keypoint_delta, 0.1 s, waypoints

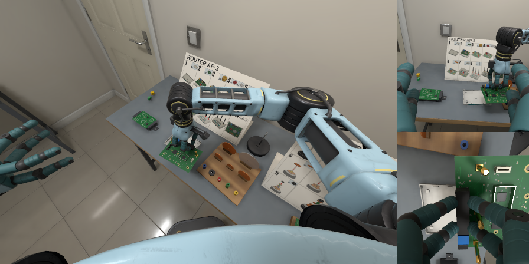R -45 478 286, 0 100 -1, -53 -1 -85, 9, tips 19 -13 129, 19 13 129, -19 13 130, -19 -12 130. L -339 277 168, 59 7 80, 80 -7 -59, 112, tips 19 66 131, 19 -66 131, -19 -66 131, -19 66 131. Base. Camera 1457, 0 81 58, 100 0 0

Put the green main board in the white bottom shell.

R502540519496500494504500510t500521489i500465475m500463473r500535474 L501500500500500500499499500 B500500500
